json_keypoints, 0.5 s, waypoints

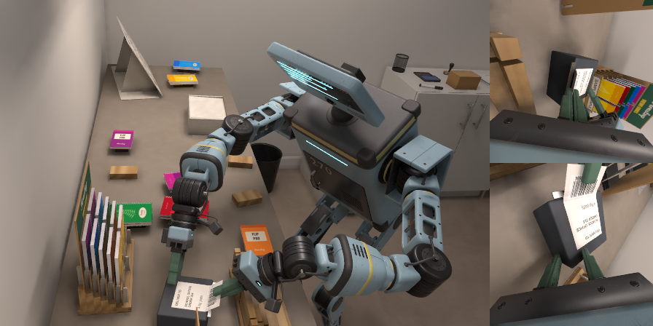R 769 64 71, 47 44 -77, 56 52 64, 40. L 721 178 97, 56 -52 -64, 46 -45 77, 0. Base. Camera 1179 687 882, -58 -61 -53, -76 64 10
{"right": {"points": [712.7, 11.4, 163.3, 752.7, 48.1, 52.2, 786.3, 79.2, 90.6]}, "left": {"points": [654.0, 240.9, 174.2, 725.7, 173.5, 104.8, 716.4, 182.7, 89.3]}, "base": [0.0, 0.0, 0.000]}

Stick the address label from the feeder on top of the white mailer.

{"right": {"points": [714.6, 15.1, 160.5, 755.1, 52.6, 50.2, 787.2, 82.1, 86.7]}, "left": {"points": [655.6, 242.4, 175.9, 726.4, 175.4, 105.2, 717.1, 184.6, 90.1]}}
